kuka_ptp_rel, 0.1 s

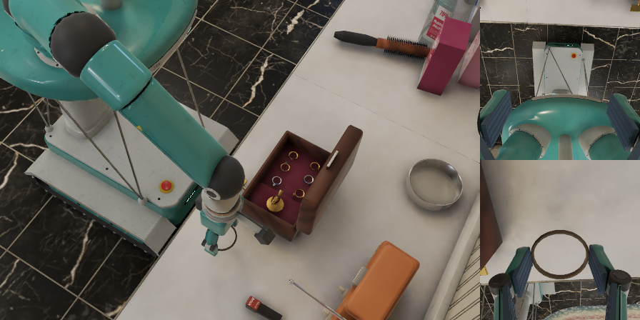R joints 14 49 79 -26 50 4, 567 -330 69, 0 0 -100, -1 -100 0, 61. L joints -35 25 79 -16 88 37, 438 35 401, 0 0 -100, 0 -100 0, 96. Torso joints 507. Camera 795 -694 1091, -24 44 -86, 86 52 3

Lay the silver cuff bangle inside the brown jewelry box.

R: PTP_REL {A1 -2.24, A2 0.03, A3 -0.58, A4 0.30, A5 1.26, A6 1.74}
R: GRIP(55.0)
L: PTP_REL {A1 -0.01, A2 0.04, A3 -0.05, A4 0.00, A5 0.02, A6 0.01}
